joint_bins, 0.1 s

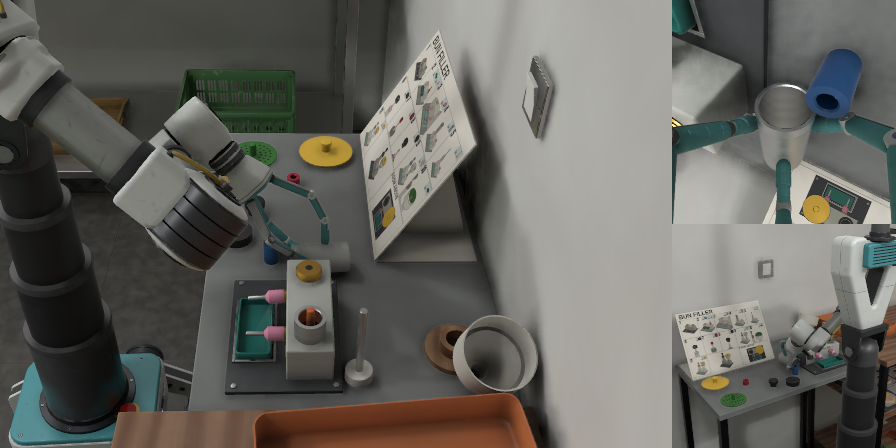R joints 53 22 -115 113 8 -104 35, 468 -55 2, 64 -29 -71, 34 94 -8, 50, tips 0 -33 199, 29 19 199, -23 13 198. Torso joints 480. Camera 397 -1047 897, 9 76 -64, 100 -9 3

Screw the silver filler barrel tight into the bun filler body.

128 128 128 128 128 128 128 50 128 129 128 127 127 127 128 128 128 128
